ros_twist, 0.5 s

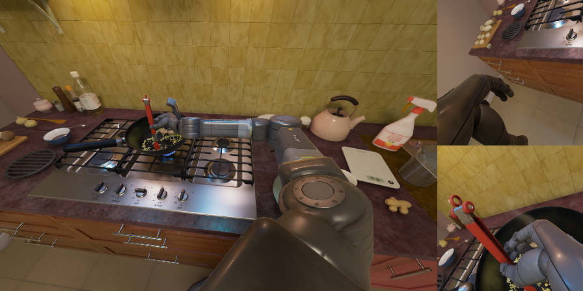R 632 -265 187, 67 64 -37, 67 -74 -5, 6, tips 15 35 124, 23 56 125, 6 57 125, -10 43 56, -22 42 51. L 383 293 224, 0 0 -100, -100 0 0, 68, tips 15 -5 125, 24 -88 125, 7 -89 126, -10 -41 66, -22 -39 59. Base. Head -46 42. Camera 49 -60 569, 52 -53 -67, -72 -70 0

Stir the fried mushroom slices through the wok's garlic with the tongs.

right_twist: {linear: {x: 0.150, y: 0.003, z: -0.001}, angular: {x: 0.00, y: 0.00, z: 0.00}}
right_gripper: {position: 0.000}
right_thumb: {thumb_x: 0.000, thumb_y: 0.000, thumb_z: 0.000}
right_index: {index_x: 0.000, index_y: 0.000, index_z: 0.000}
right_middle: {middle_x: 0.000, middle_y: 0.000, middle_z: 0.000}
right_ring: {ring_x: 0.000, ring_y: 0.000, ring_z: 0.000}
right_little: {little_x: 0.000, little_y: 0.000, little_z: 0.000}
left_twist: {linear: {x: 0.002, y: 0.001, z: -0.001}, angular: {x: 0.00, y: 0.00, z: 0.00}}
left_gripper: {position: 0.068}
left_thumb: {thumb_x: 0.000, thumb_y: 0.000, thumb_z: 0.000}
left_index: {index_x: 0.000, index_y: 0.000, index_z: 0.000}
left_middle: {middle_x: 0.000, middle_y: 0.000, middle_z: 0.000}
left_ring: {ring_x: 0.000, ring_y: 0.000, ring_z: 0.000}
left_little: {little_x: 0.000, little_y: 0.000, little_z: 0.000}
cmd_vel: {linear: {x: 0.000, y: 0.000}, angular: {z: 0.000}}
head: {pan: 0.00, tilt: 0.00}
